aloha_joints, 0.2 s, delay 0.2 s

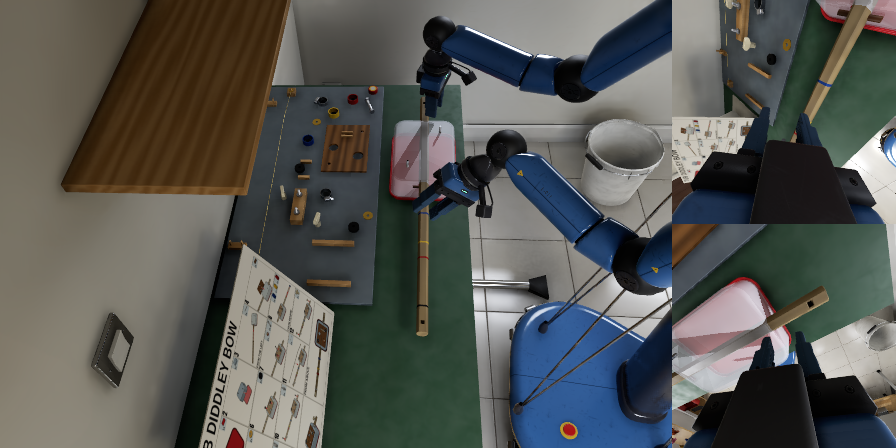R joints 22 26 72 0 -98 -7, 552 -406 101, 0 -1 -100, -25 -97 1, 33. L joints -42 12 90 -33 -78 -35, 537 -41 139, 64 15 -76, -74 -16 -65, 40. Torso joints 801. Base. Camera 509 741 1142, 17 -57 -80, -98 -19 -8
[-0.742, 0.212, 1.568, -0.580, -1.368, -0.617, 0.42, 0.382, 0.453, 1.257, -0.006, -1.711, -0.128, 0.35, 0.801, 0.000, 0.000, 0.000]

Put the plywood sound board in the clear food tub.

[-0.739, 0.212, 1.567, -0.579, -1.367, -0.618, 0.42, 0.380, 0.455, 1.253, -0.007, -1.711, -0.126, 0.35, 0.801, 0.053, -0.098, 0.185]
